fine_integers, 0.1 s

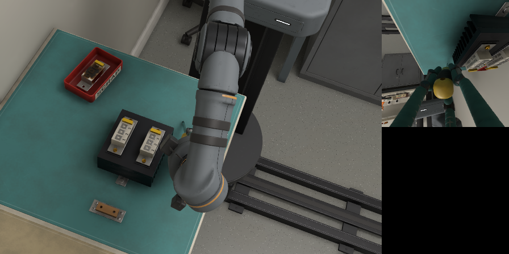R 494 -1 926, -68 -22 -70, 60 -72 -35, 32. Base. Camera 1113 77 1915, -55 -7 -83, -33 93 14
49413,-126,92572,-25937,-11338,11747,3215,0,0,0

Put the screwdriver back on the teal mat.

51191,-46,90772,-26359,-11611,10600,1704,-2,-2,-1
